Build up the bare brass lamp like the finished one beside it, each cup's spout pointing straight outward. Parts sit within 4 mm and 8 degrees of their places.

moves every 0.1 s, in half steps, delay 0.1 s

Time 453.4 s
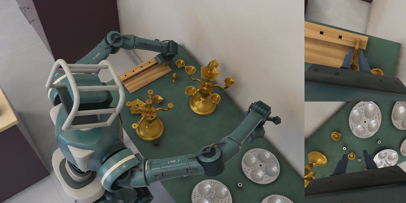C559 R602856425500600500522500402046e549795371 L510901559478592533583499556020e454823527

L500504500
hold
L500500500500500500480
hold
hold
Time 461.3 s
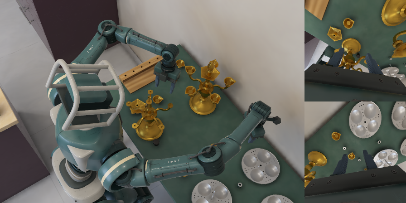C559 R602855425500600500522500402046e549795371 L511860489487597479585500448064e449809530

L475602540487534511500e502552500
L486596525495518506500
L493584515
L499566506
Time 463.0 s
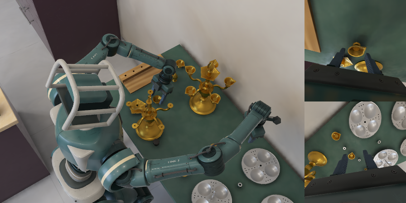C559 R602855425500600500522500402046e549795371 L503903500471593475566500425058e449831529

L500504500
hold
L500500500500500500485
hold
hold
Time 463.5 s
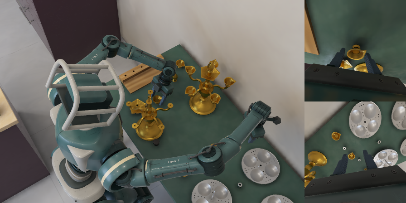C559 R602856425500600500522500402046e549795371 L503904500472593475566500425057e449831528

hold
hold
hold
L500478500500498500500
L498452502500494500496
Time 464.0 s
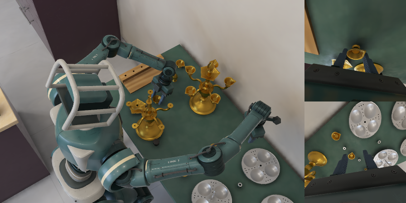C559 R602856425500600500522500402046e549795371 L503904500471593475566500425046e449831529

L493426507500474500508
L483408511500450502500
L475390516498430502500e425446538
L473380516498418502500
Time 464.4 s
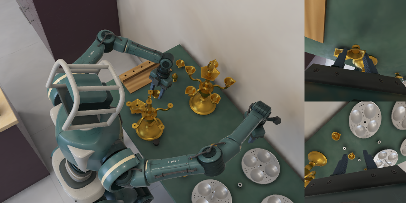C559 R602856425500600500522500402046e549795371 L501890501477593471579501439046e443826533

L478374504496408502500
L485376487496404504500
L493388466496408504500e441450509
L500404452496414502500
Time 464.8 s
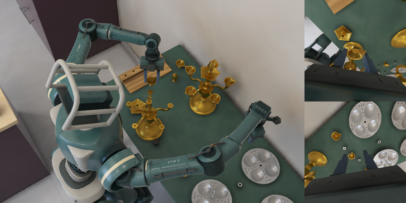C559 R602855425500600500522500402046e549795371 L496861501502592461600501509046e422812539

L501432444496428502500
L503460444496442502500
L502490456498460500500
L501508468498478500500
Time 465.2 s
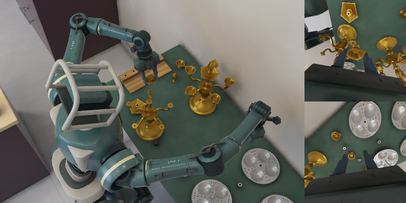C559 R602856425500600500522500402046e549795371 L497848489520592465584502555046e419806539

L501512484498490500500
hold
hold
L500500500
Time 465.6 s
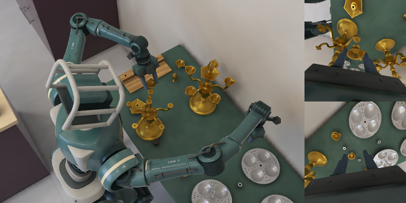C559 R602855425500600500522500402046e549795371 L497850486523591466580502561046e419807539

L500502500500500500505
L498510500
L498518500
L498520500
L498520500
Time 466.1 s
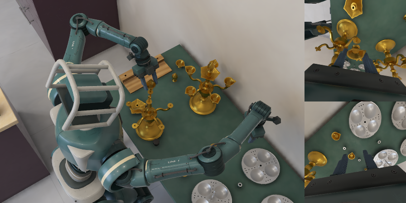C559 R602855425500600500522500402046e549795371 L497852486523591466580503561046e419808539

L498518500
L500514500
L502510500
L500508500
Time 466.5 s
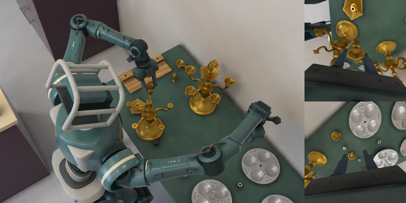C559 R602855425500600500522500402046e549795371 L496856486523591466580503561046e418809540

L500508500e504494498
L500508500
hold
hold
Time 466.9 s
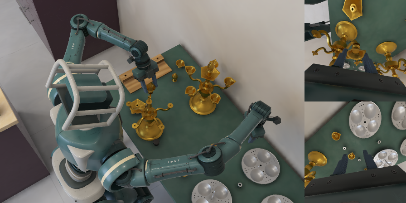C559 R602855425500600500522500402046e549795371 L497858486523591466580502561046e418809540

hold
L500504498496500500500
L500508498494500501513
L500506500
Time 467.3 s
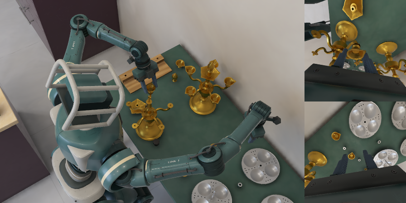C559 R602856425500600500522500402046e549795371 L497859486523591464580504560052e418810540

L500502500498500500500
hold
hold
hold
L500482500
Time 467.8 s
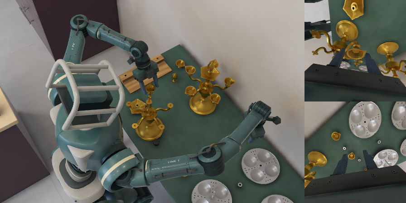C559 R602856425500600500522500402046e549795371 L497859486523590463580505560059e418810540

L502462504500498500506
L514450521500490500500
L528452544502482502500
L542474573502472502500
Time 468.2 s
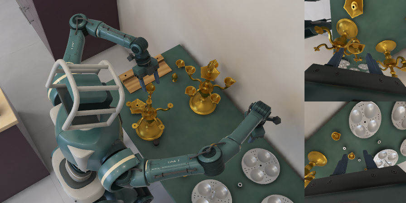C559 R602855425500600500522500402046e549795371 L498852488524590464578504563065e418808540

L554502594502466500500e504498500
L557526604502464500500e510502499
L555536602504464500500
L553548600504464500500
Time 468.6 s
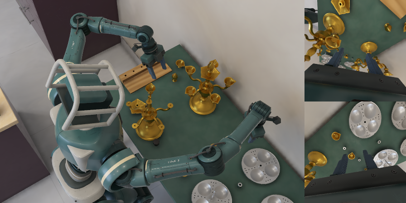C559 R602855425500600500522500402046e549795371 L508851506530591471561504579065e420807539

L552554598504464500500
L550560598504464502500
L550564594502464502500
L548568590502466500500e544522492
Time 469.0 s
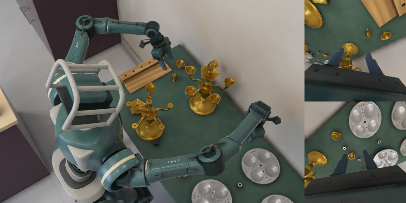C559 R602855425500600500522500402046e549795371 L520863530536592484535503593065e428813539

L547572586504466500500e549524488
L547572580504466502500e557524483
L544572575504468502500
L539564563502472500500
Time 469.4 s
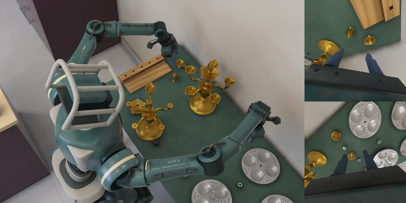C559 R602856425500600500522500402046e549795371 L529877546537593493514502599065e436817536

L530560548502476500500
L523550532502482500500
L516540521502488500500
L509524511502494500500
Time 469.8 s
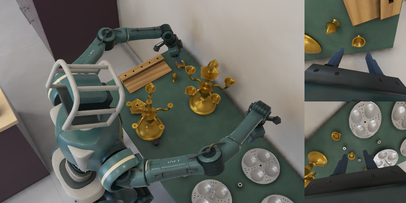C559 R602855425500600500522500402046e549795371 L536890557537593501495501600065e448825531

hold
hold
hold
L500516500500504500500
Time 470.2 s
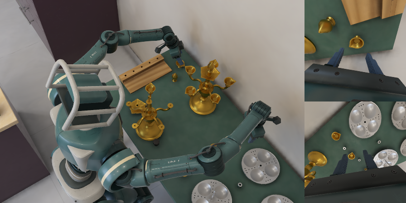C559 R602855425500600500522500402046e549795371 L537892558537593502494500600065e449825530

L500534500500508500494
L500548500500508500500
L500548500
L500540500500502500500
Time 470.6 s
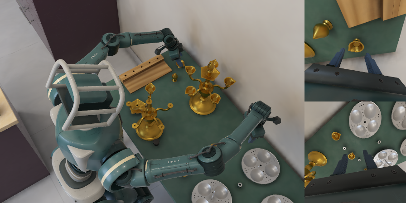C559 R602856425500600500522500402046e549795371 L537900558537593500498500600059e451831528

L500528500
L500514500
hold
hold
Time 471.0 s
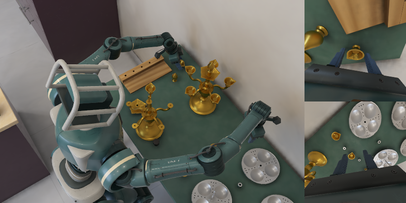C559 R602856425500600500522500402046e549795371 L537905558537593500499500600059e452833527

L500500500500500502485
hold
L500498500500500500500
hold
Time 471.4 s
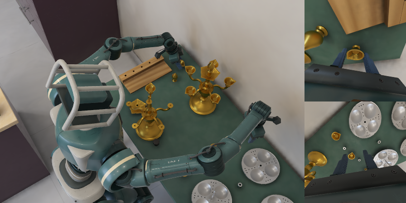C559 R602856425500600500522500402046e549795371 L537905558537593500499500600046e452833526

hold
hold
L500480500
L500458498500504500500e487470511
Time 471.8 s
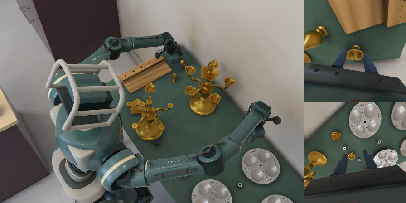C559 R602856425500600500522500402046e549795371 L537904558537593500499500600046e452833526

L493434491500522500500e477460518
L480420478500542500500e468458527
L461414461500560500500
L445414444502572500500
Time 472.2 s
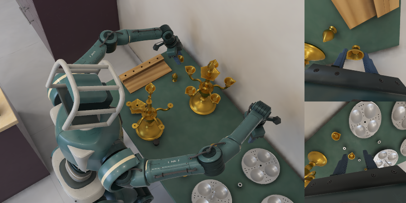C559 R602856425500600500522500402046e549795371 L534890555536593493520500598046e448826531

L432420431502578500500
L424428426500580502500
L419434422500580502500e445472519
L419440418500580500500e449470512
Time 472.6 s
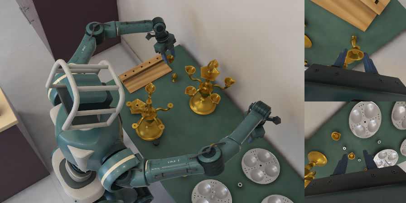C559 R602855425500600500522500402046e549795371 L519873541527593476570499572046e433819537

L417446415500580500500
L416448413500580502500
L418452411500578502500
L420456408500578500500
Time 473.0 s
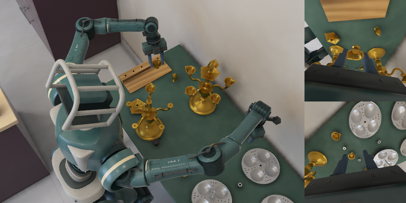C559 R602856425500600500522500402046e549795371 L502861522509594466598498521046e423814539

L424460406500578500500e484484501
L426462404500580500500e500478498
L429468400498580500500
L433474397498580500500
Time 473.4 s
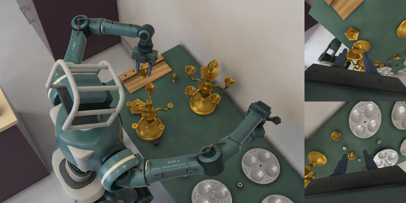C559 R602856425500600500522500402046e549795371 L485853502490594467593498465046e420810540

L439478397500576500500
L447484398500574500500
L458492409498568500500e563488485
L467500422498558500500e561488483
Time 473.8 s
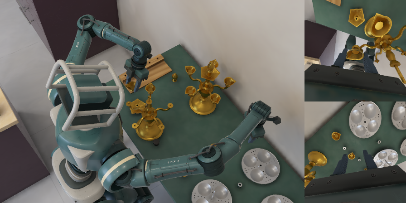C559 R602855425500600500522500402046e549795371 L472849479473594479556498417046e430808537

L477506440498546500500e553492484
L486510457498534500500
L496506478
L499502494500504500500
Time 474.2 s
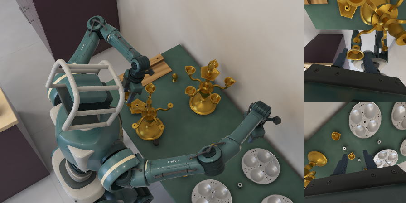C559 R602856425500600500522500402046e549795371 L469850470468594486533497406046e438807535

L500500500
hold
L500502500498500500496
L500508502500498502500
L502516504502496502505
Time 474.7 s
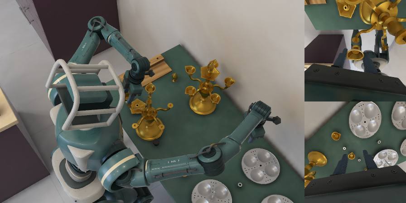C559 R602856425500600500522500402046e549795371 L469851470468594486533497406046e439807534

L502522504
L500522504
L500516502
L500512500
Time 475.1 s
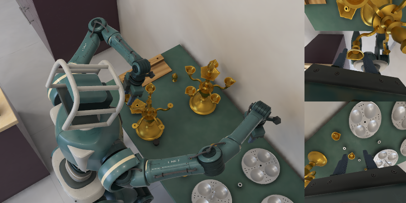C559 R602855425500600500522500402046e549795371 L469856471468594486535498406046e439810535

L502510500
L502508500
L500506500
L500508500
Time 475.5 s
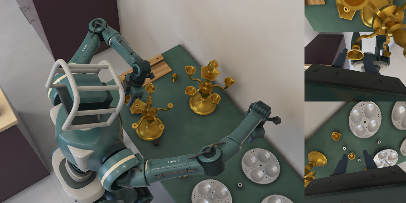C559 R602855425500600500522500402046e549795371 L470857471468594486535498406046e439811535

hold
hold
hold
L500504500500498498500
L500508500498500494513
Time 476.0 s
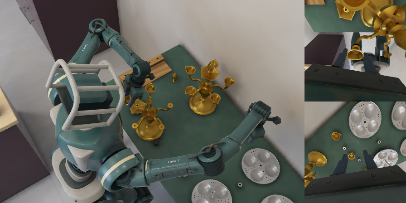C559 R602855425500600500522500402046e549795371 L470858471468594486535498406046e439811535

L500508500
L500502500500500498500
hold
hold
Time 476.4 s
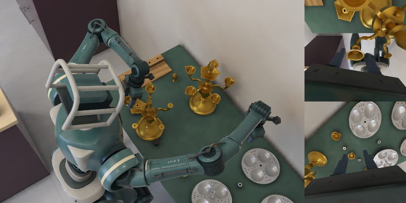C559 R602856425500600500522500402046e549795371 L470859470470594485535496406059e438812535

hold
R486518503500500500519 L500482500
R471538508 L500462504500498500500
R453558512 L506452526502488496500
R439572517 L510454551503476492500
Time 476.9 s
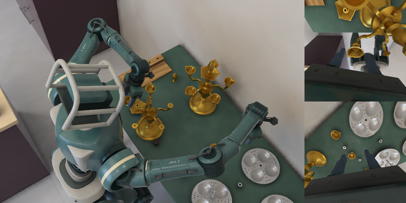C559 R599859426500600500522500402059e549795370 L470856471471594485535497406059e438810535

R425584520 L515474583507468489500e427484518
R421588521e507532487 L519496605509462489500
R427580516 L520514615509460489500
R439570511 L518526617511462489500
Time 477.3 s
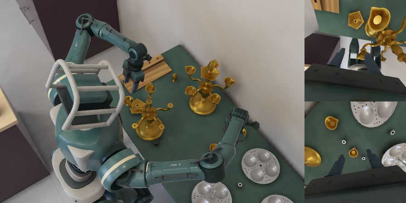C559 R584877430501600500522500402065e550800366 L473850487481597484555497417059e424808539

R454558508 L516536617513462491500
R472546504 L514542613513460491500
R488528501 L515544609513462491500
L515542601513464493500
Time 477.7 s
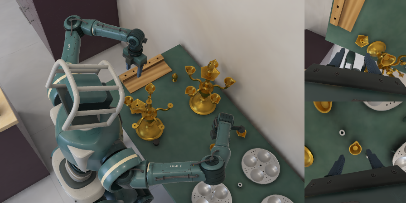C559 R574890432500600500522500402065e551804367 L476856511492599488577498436059e410812540

L512540589514464495500e482508500
L510538575514468495500e488504499
L509534555512474495500
L507528538508480497500
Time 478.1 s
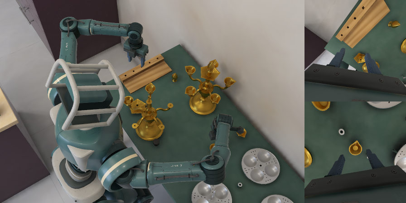C559 R573891432500600500522500402065e551805367 L478865531499600496591499458059e405814540

L504516520
L501506506502496500500
hold
hold
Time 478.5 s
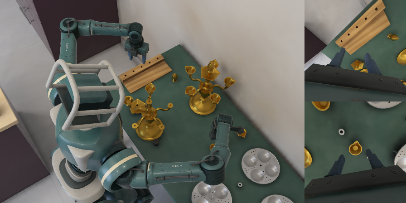C559 R573891432500600500522500402065e551805367 L479869536500600499594500467059e405815540

R500518498500502500500
R498538498500506502494
R498550498
R500550500500504500500
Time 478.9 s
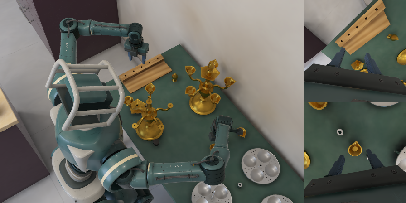C559 R573895432500600500520500402065e552807367 L479869536500600500594500467059e405815540

R500542500e502530506
R500530500e502528502
R500516500e500514496
R500506500
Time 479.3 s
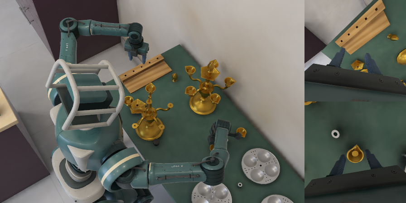C559 R573903432499600500518500402059e552813369 L479869536500600500594500467059e405815540

hold
R500498500500500500485
hold
hold
